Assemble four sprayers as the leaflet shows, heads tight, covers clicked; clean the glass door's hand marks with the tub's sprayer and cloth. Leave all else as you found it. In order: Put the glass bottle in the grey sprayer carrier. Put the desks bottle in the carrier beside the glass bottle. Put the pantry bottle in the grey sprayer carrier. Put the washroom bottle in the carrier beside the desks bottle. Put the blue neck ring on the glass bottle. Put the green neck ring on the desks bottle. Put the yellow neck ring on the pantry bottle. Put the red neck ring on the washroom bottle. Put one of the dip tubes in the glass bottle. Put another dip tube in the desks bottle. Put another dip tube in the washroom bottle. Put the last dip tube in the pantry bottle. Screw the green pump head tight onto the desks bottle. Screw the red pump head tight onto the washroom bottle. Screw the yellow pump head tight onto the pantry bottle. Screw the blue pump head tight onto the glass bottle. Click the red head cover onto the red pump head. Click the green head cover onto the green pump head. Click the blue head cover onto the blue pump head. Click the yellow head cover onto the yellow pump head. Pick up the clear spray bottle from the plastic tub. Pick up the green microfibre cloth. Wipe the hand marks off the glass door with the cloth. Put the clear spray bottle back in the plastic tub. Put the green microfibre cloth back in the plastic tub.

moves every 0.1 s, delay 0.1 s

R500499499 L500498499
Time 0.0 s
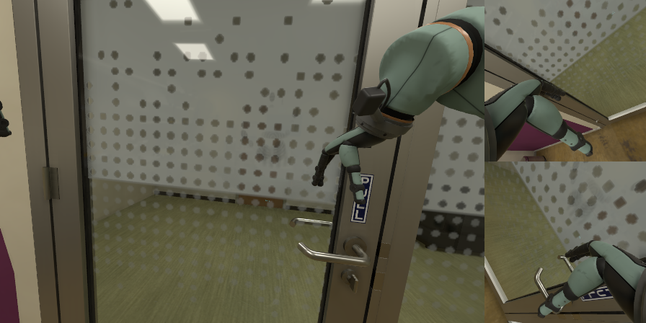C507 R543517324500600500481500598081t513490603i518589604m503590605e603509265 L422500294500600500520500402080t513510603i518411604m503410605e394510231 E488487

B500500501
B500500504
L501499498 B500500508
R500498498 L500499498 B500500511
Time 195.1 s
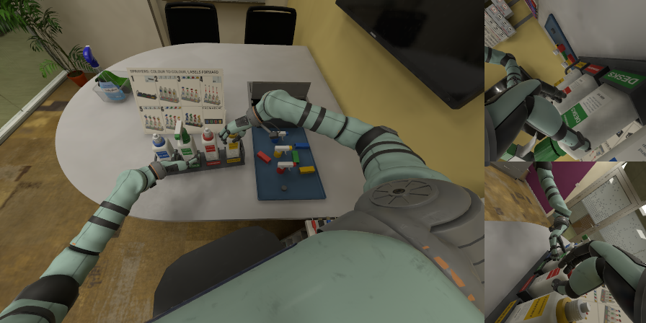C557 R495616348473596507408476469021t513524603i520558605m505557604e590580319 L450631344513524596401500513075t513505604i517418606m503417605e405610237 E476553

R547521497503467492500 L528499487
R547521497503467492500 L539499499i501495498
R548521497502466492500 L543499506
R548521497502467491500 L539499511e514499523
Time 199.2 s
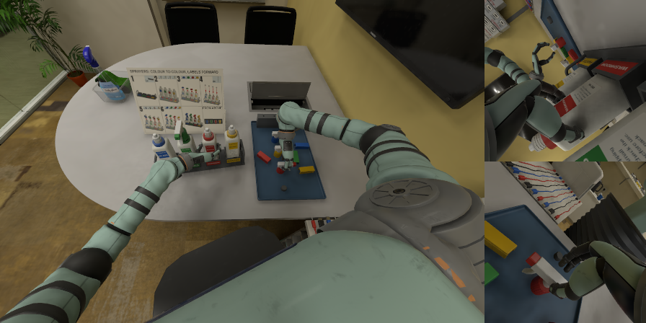C557 R549645344500600500503500400030t512518604i520561605m505561605e592579318 L471632355513524596401500513050t512492605i517429605m503429605e417610249 E476553

Rt500512500i500489500m500488500
Rt500502500i500497500m500499500
Rt501505499i499499500m500498499
Rt501509497i499499499m500497498
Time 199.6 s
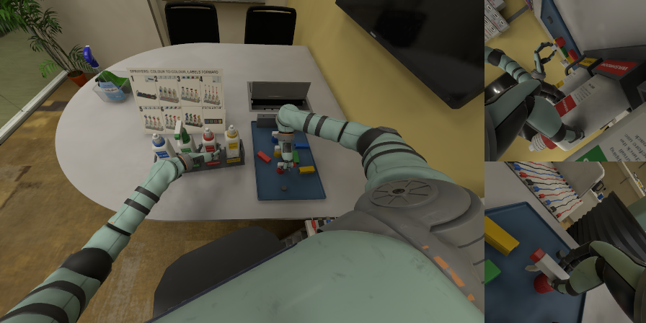C557 R549647344500600500503500400016t513525605i520553605m505553606e591580318 L471632355513524596401500513050t512492605i517429605m503429605e417610249 E476553

R499497499t501510497i499496499m500495498
R496490499500502500500t501509497i500495498m500494498
R491481499500505500500t500508498
R479471499500510500500
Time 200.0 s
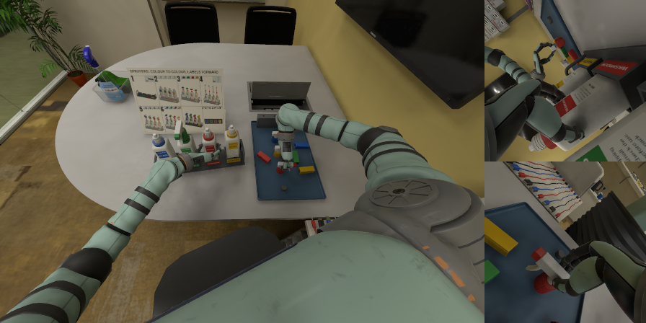C557 R548646344500600500501500400014t513527604i520554605m506554605e591579318 L471632355513524596401500513050t512492605i517429605m503429605e417610249 E476553

R467462499500517500500i499496499
R458458499500522500500
R452457500500525500500
R450457500499526500500
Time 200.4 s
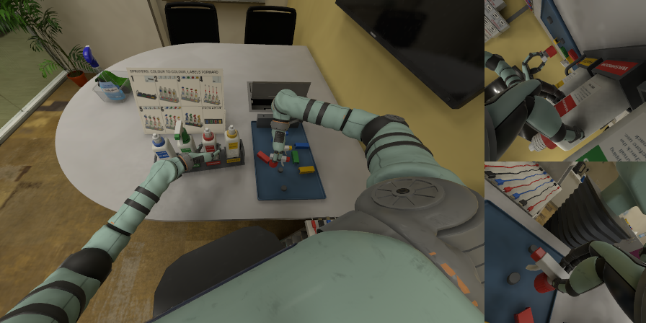C557 R537633345500600500482501402014t513526604i520553605m506553605e590573322 L471632355513524596401500513050t512492605i517429605m503429605e417610249 E476553

R449457500499527501500
R449457499500527501500
R449457499500526501500
R449457500500526501500
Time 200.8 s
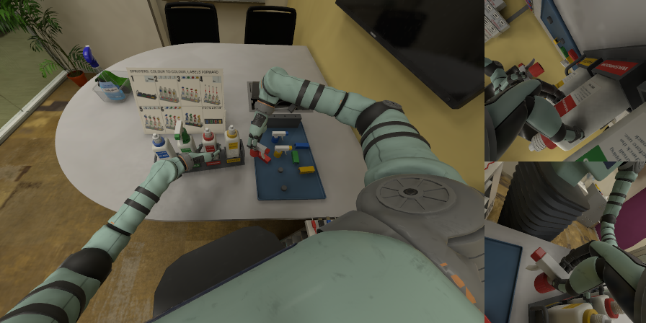C557 R515615345501600500445501416014t513526604i519553605m506553605e585567327 L471632355513524596401500513050t512492605i517429605m503429605e417610249 E476553

R449459502500527501500
R449466508500527501500
R449474515500526501500
R451486523501525501500
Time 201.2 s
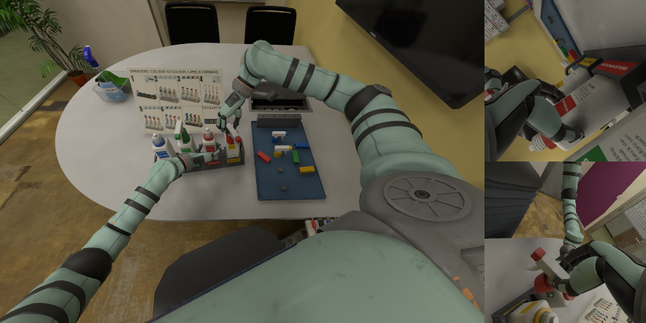C557 R490596347501600499414501449014t513526604i519553605m506553605e574560333 L471632355513524596401500513050t512492605i517429605m503429605e417610249 E476553

R456496526501522501500
R469502520501516501500
R482503512502510501500
R492502505
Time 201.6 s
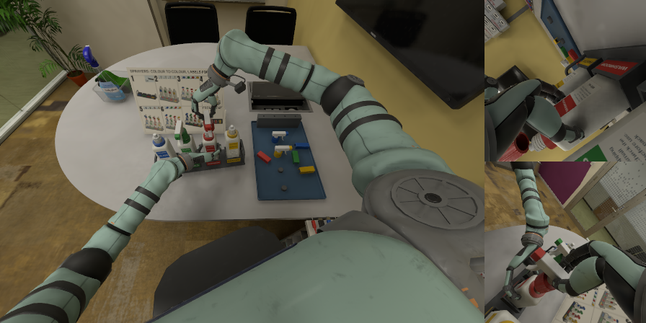C557 R474593356501600498403501476014t513526604i519553605m506553605e560559336 L471632355513524596401500513050t512492605i517429605m503429605e417610249 E476553

R498500501
hold
hold
R501501499500498501500
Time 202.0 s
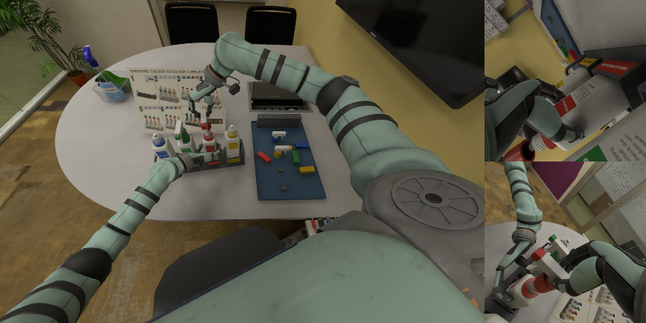C557 R470594358500600500402500482014t513526604i519553605m506553605e559559336 L471632355513524596401500513050t512492605i517429605m503429605e417610249 E476553

R502503499499496501500
R501507499
R500511499
R500511499
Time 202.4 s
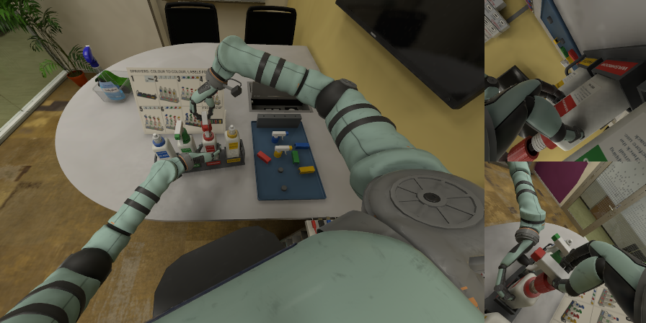C557 R471596359499600499402499479014t513526604i519553605m506553605e559561336 L471632355513524596401500513050t512492605i517429605m503429605e417610249 E476553

R500508499
R500506499
R500504499
R500502499
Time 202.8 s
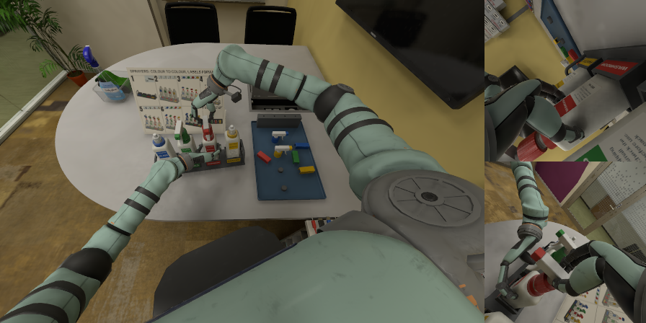C557 R471601359499600499402499478014t513526604i519553605m506553605e559563335 L471632355513524596401500513050t512492605i517429605m503429605e417610249 E476553

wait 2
Rt500507498i500497499m499496498
Rt500502500i500499500m500499500
Rt500499500i500501500m500501500
Rt500499500i500501500
Rt500498500i500502500m500502500
Rt500498500i500503500m500503500
Rt500494500i500506500m500507500
